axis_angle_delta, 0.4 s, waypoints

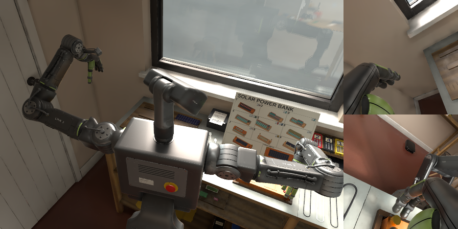R 223 -531 50, -3 1 -100, -93 37 3, 21, tips 15 29 124, 24 65 125, 6 64 125, -10 40 66, -21 39 60. L 401 445 395, 0 0 -100, -100 0 0, 96, tips 15 12 123, 21 -106 124, 4 -106 125, -13 -107 122, -28 -104 102. Base. Camera -556 -154 1006, 77 17 -62, 24 -97 3

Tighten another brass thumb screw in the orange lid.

right position: -0.1 0.1 -0.1; rotation: 0.20 -0.43 -0.88 0.1; gripper: 2.1; thumb: 0.0 -0.1 0.0; index: 0.0 0.0 0.0; middle: 0.0 0.1 0.0; ring: 0.0 0.0 0.0; little: 0.1 0.0 -0.1
left position: 0.0 0.0 0.0
base: 0.0 0.0 0.0
